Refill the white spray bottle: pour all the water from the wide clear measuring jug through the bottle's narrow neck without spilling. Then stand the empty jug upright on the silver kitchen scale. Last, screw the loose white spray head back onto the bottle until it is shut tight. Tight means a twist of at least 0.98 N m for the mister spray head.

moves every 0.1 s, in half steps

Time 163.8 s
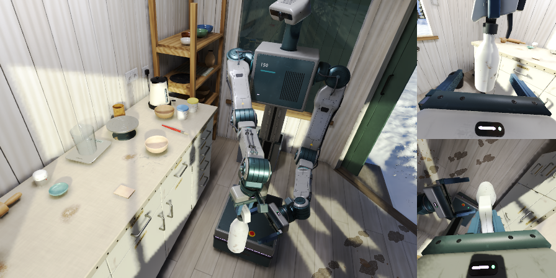C535 R537674389495599513406500466023e543630473 L549702392408518467466500594110e633693495

L424496473
L422500472501500498482
L428502475
L439504480
L457502488
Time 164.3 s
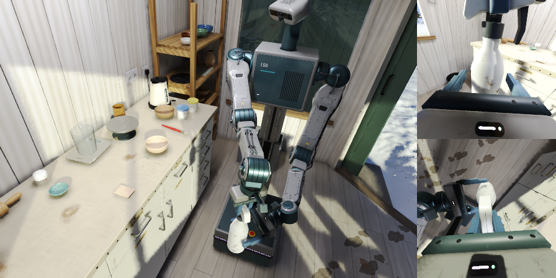C535 R537674389496599513406500466023e543630473 L536702387408519467466500594092e622687488

hold
hold
L499496502500500500460
L501496503500500500460
L501496503500500500460
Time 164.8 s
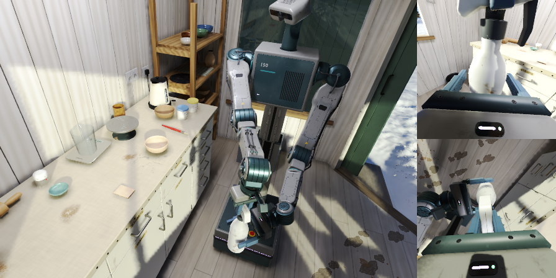C535 R537674389495599513406500466023e543630473 L532703385408519467466500594092e620686486

hold
L501498503500500500460
L501498503500500500460
L501496503500500500490
L501496503500500500490
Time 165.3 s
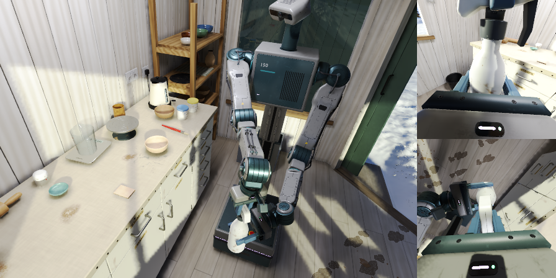C535 R537674389496599512406500466023e543630473 L532703385408519467466500594064e620686486

L501496503500500500490
hold
hold
hold
hold
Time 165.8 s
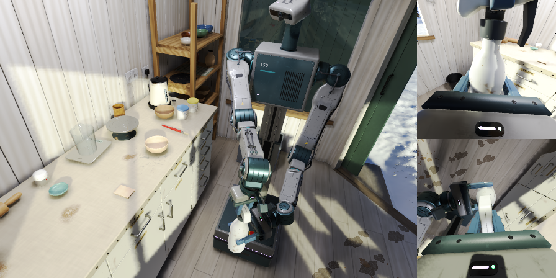C535 R537674389496599512406500466023e543630473 L532703385408519467466500594064e620686486

hold
hold
hold
L500494504
hold
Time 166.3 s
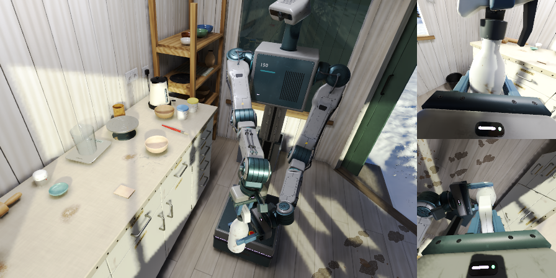C535 R537674389496599512406500466023e543630473 L532703385408519467466500594064e620686486

hold
L500494504
hold
hold
R500498504500516500500
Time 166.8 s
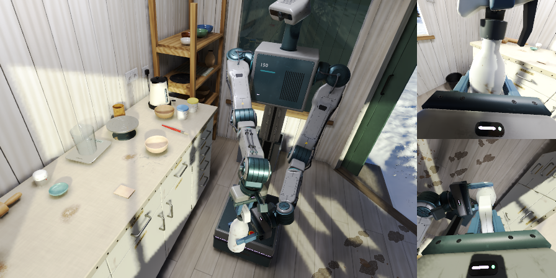C535 R537674389496599513406500466023e543630472 L532702385408519467466500594064e620686487

R500498504500532500500
R502498505500544500500
R502498505500550500500
R502498505500552500500
R502498505500554500500
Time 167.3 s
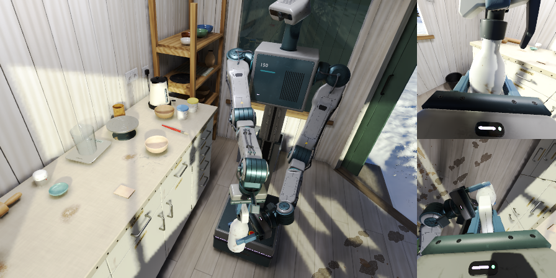C535 R538674389499599514400501491023e542628472 L532703385408519467466499594064e620686486

R502498505500554500500
R502496505500552500500
R502496505500552500500
R502498505500552500500
R502498505500552500500
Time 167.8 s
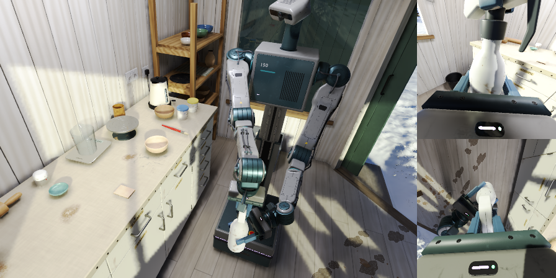C535 R538674389504599514403500523023e540629472 L532702385408519467466499594064e620686486

R502498505500554500500
R502498505500554500500
R502498505500554500500
R502498505500552500500
R502498505500552500500
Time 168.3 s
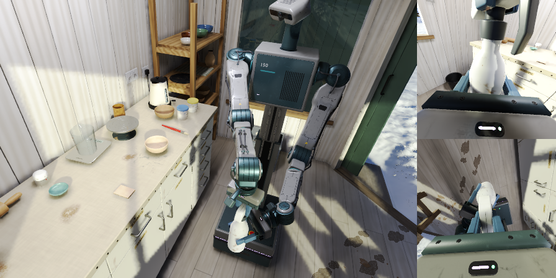C535 R538674389508599512417500556023e540631473 L532702385408519467466500594064e620686486

R501498503500552500500
R501498503500552500500
R501498503500552500500
R501498503500552500500
R501498503500554500500
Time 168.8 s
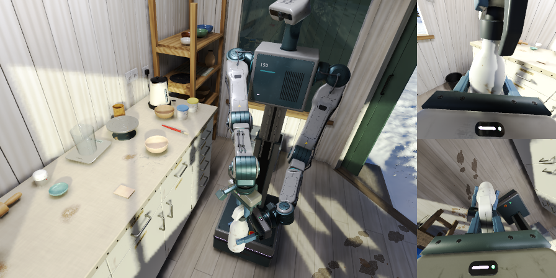C535 R539674388512599508444500583023e539634474 L532702385408519467466500594064e620686486

R501498503500554500500
R500498504500554500500
R500498504500552500500
R501498503500552500500
R501498503500552500500
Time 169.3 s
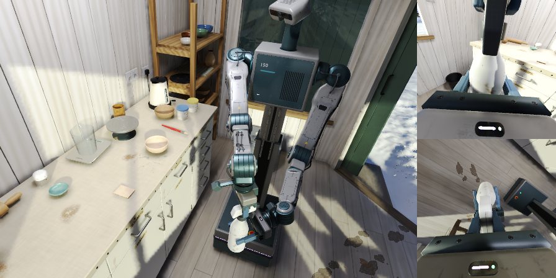C535 R539674388514599503477500597023e540638475 L532702385408519467466500594064e620686486

R501498503500552500500
R501498503500554500500
R501498503500554500500
R501498503500556500500
R501498503500558500500
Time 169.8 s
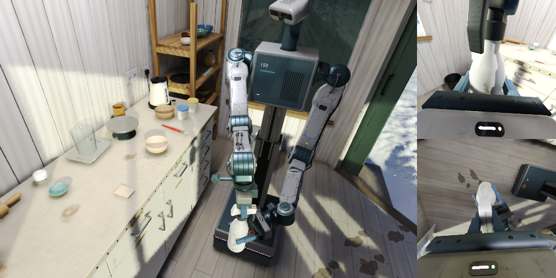C535 R539674388514599499506500600023e541641477 L532702386407519469469500595063e621686486

R499498502500558500500
R499498502498550499500
R499498502498540499500
R499498502498532499500
R499498502498530499500
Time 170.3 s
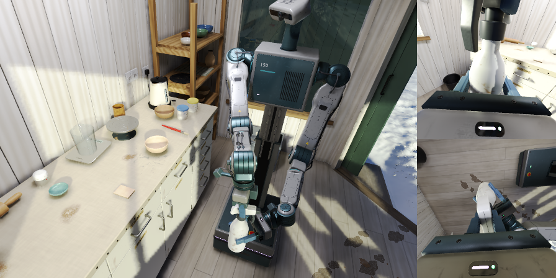C535 R539674388513599496534499594026e541643478 L532702386406519471471501596063e621685485

R500496504500498500500 L501496503500500500500
hold
hold
hold
hold
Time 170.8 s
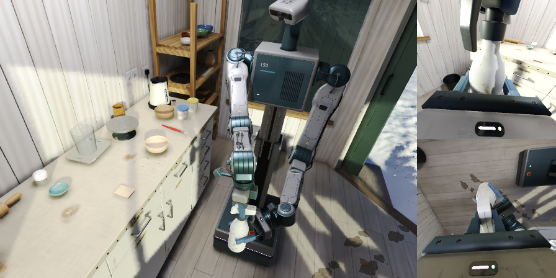C535 R539674388513599496534499594025e541643478 L532702386406519471471500596063e621685485

L501496503500500500532
hold
hold
hold
hold
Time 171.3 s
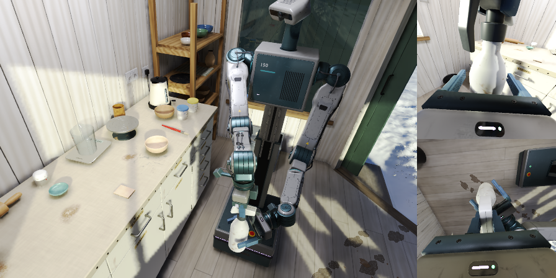C535 R539675388513599496534499594023e541643478 L532702386406519471471500596095e621685485

hold
hold
hold
L514494509500500500515
L531490514
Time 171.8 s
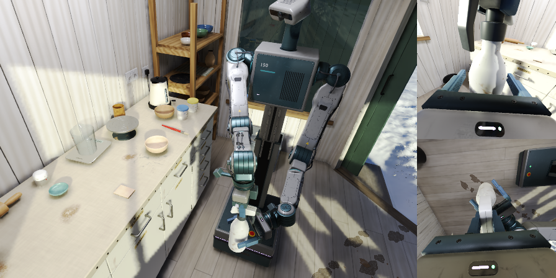C535 R539674388513599496534499594023e541643478 L532702386406519471471500596095e621685485

L556486522
R493496506 L576482527
R457504511497498496500 L589478531
R413512516494498495500 L592478535
R376520523491496491500 L585480531
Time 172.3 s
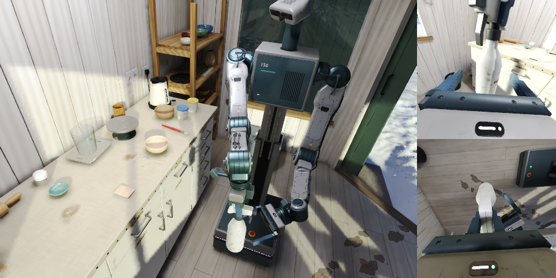C535 R536675388514599496533500594023e538644479 L544700390406519471471500596110e631691491

R356520529488494492500 L567484527
R351518536487492494500 L542488518
R352516541486492496500 L523492513
R354510546486492496500
R356508552486492498500
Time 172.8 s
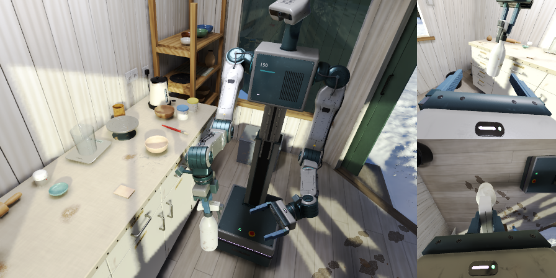C535 R506680395519597488529506596023e520653485 L555698393406519471471500596110e638694494

R358504557485490499500
R360502562486488502500
R362496568485486504500
R365492571485486504500
R367486576484486506500
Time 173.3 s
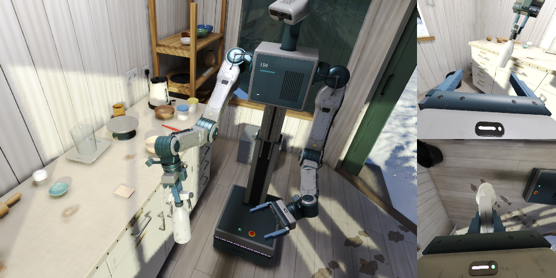C535 R479681407520596479521516596023e502659497 L555698393406519471471500596110e638694494

R371482581483484508500
R375476587484482510500
R380470591485480513500
R384464596484478515500
R389460600486476516500
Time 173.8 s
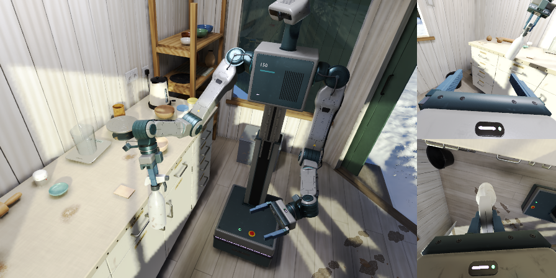C535 R456677422517594472510527596023e484662513 L555697393406519471471500596110e638694494

R396454604485474517500
R401448608486472520500
R410442610488470521500
R418438614491466524500
R427440618493464523500
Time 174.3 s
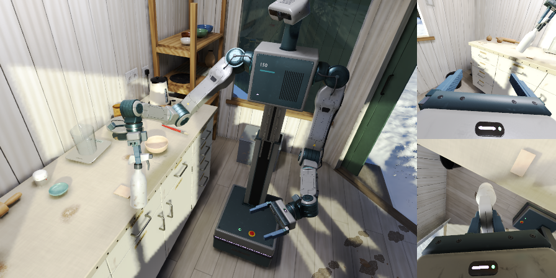C535 R434668445511593466485536592023e467660533 L555697394406519471471500596110e638694494

R437446620496464522500
R446464623501466521500
R455484625508470517500
R461512630515476511500
R465532631520480505500
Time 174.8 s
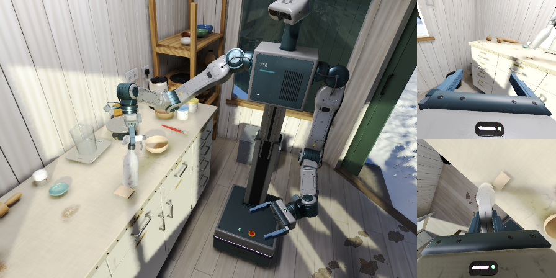C535 R424662466506595468463532587023e454653558 L555697394406519471471500596110e638694494

R468548638525486503500
R471554641529488500500
R475554647531488499500
R478548649532488497500
R484542643532486497500
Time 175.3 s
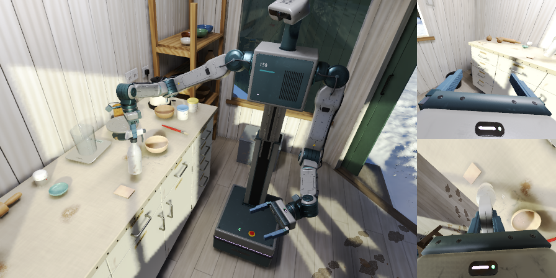C535 R418672493508599486454516587023e449643582 L555697393406519471471500596110e638694494

R488536629530488497500
R494534608526488497500
R496532584521492497500
R499530555514494498500
R501526531 L503498499
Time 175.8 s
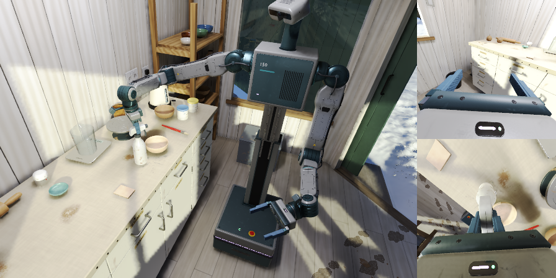C535 R416681516511599506447501585023e446632596 L555697394406519471471500596110e638694494

R503518512
hold
hold
hold
hold
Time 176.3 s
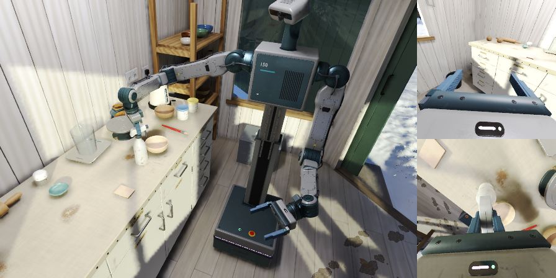C535 R416683517511599507446500584023e447632596 L555697393406519471471500596110e638694494

hold
hold
hold
L503498499
hold
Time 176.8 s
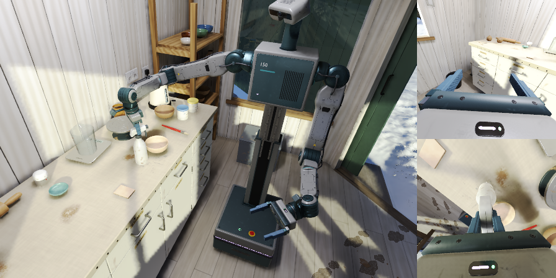C535 R416683517511599507446500584023e447632596 L555697393406519471471500596110e638694494

hold
hold
R503502504
R503504504501500498540
R503506504501500498540
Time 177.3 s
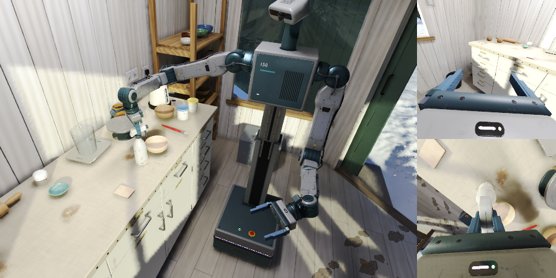C535 R416683517511599507446500584023e447632596 L555697393406519471471500596110e638693494

R503506504501500498540 L502498501
R504506502501500498540
R502500501501500498527 L502498501
R504494502500500500500
R504488502
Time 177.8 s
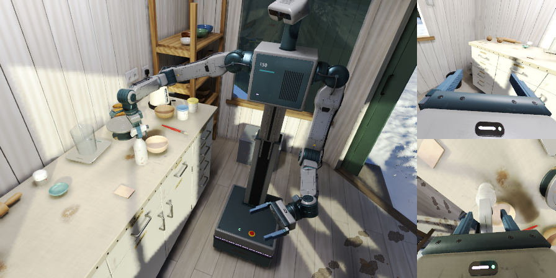C535 R415684517512599507446500584063e447634596 L555698393406519471471500596110e638694494

R502468501
R498442499
R493422497
R491412496
R493408497
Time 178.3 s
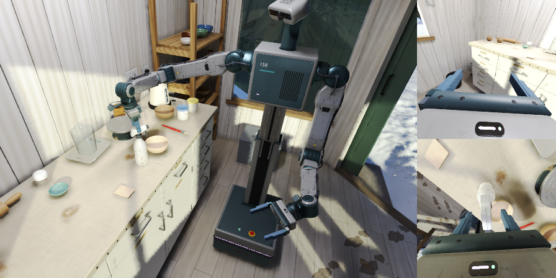C535 R414675517512599507446500584065e445629595 L555698393406519471471500596110e638694494

R493412497
R496434498
R500460500
hold
hold
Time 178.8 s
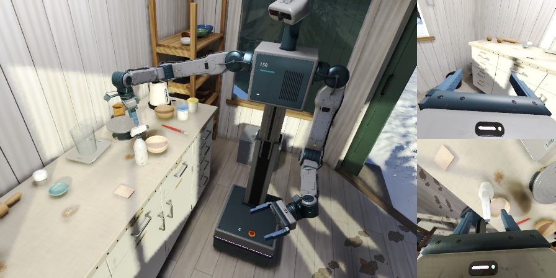C535 R413663516512599507446500584065e444626593 L555698393406519471471500596110e638694494

hold
hold
hold
R505496503
R507496503
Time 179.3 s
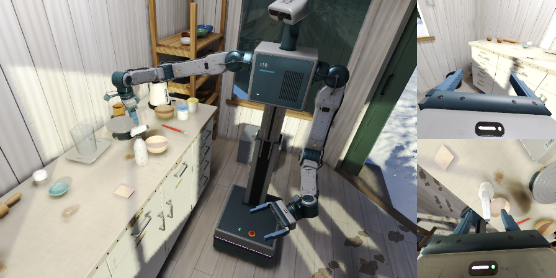C535 R413663516512599507446500584065e444627593 L555698393406519471471500596110e638694494

hold
hold
hold
hold
hold
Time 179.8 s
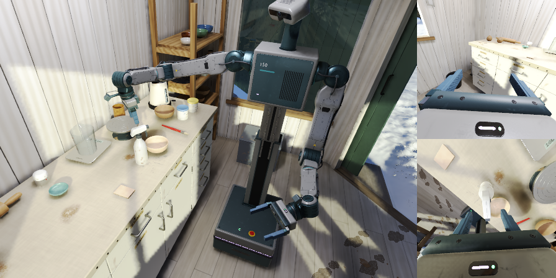C535 R414663516512599507446500584065e444626593 L555698393406519471471500596110e638694494

hold
hold
hold
hold
hold
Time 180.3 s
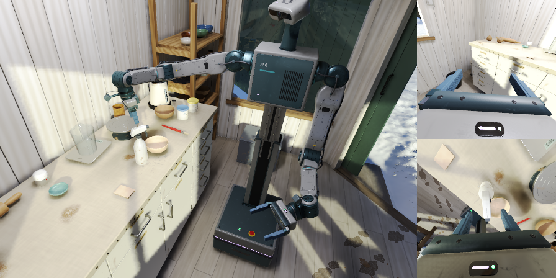C535 R413663516512599507446500584065e444626593 L555698393406519471471500596110e638694494

hold
hold
hold
hold
hold
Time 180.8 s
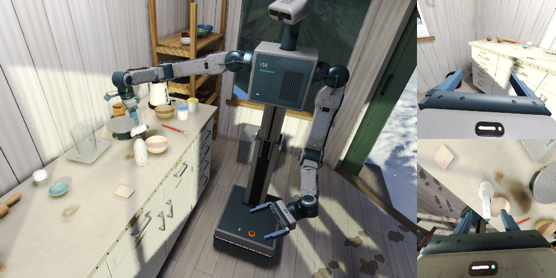C535 R413663516512599507446500584065e444626593 L555698393406519471471500596110e638694494

done
